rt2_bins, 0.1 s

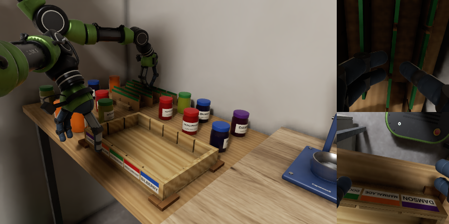R 200 -172 75, 0 0 -100, -29 96 0, 98, tips 0 -58 145, 12 57 146, -12 57 146. L 698 129 83, 0 0 -100, 100 1 0, 14, tips 0 16 145, 12 -15 146, -12 -15 146. Base. Camera -22 -689 380, 67 63 -38, 70 -71 5

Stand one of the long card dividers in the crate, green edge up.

0 128 128 128 128 128 128 102 128 131 128 128 125 128 128 125 128 128 128 124 128 128 128 227 128 128 128 128 128 128 128 128 128 128 128 128
